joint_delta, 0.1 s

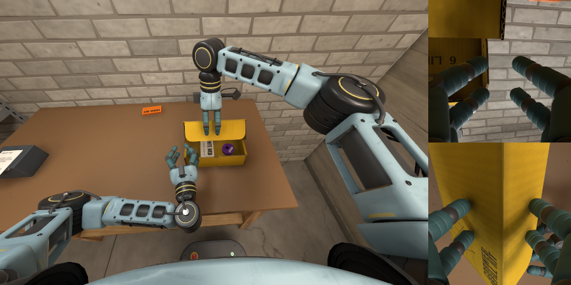R joints 97 11 -88 69 102 -99 -121, 497 -16 1048, -13 0 -99, -99 0 13, 55, tips 19 -36 131, 19 36 131, -19 35 131, -19 -36 131. L joints 42 33 -96 128 -49 -107 3, 431 94 991, 99 17 -4, -17 98 -5, 22, tips 19 19 131, 19 -19 131, -19 -19 131, -19 19 131. Torso joints 715. Base. Head -3 51. Camera 128 -4 1409, 63 -4 -78, -6 -100 0

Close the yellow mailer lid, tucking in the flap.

R499500499499497502499498t500500500i500499500m500497500r500500500 L487499508498485493495501t500500500i500500500m500499500r500500500 B500500500
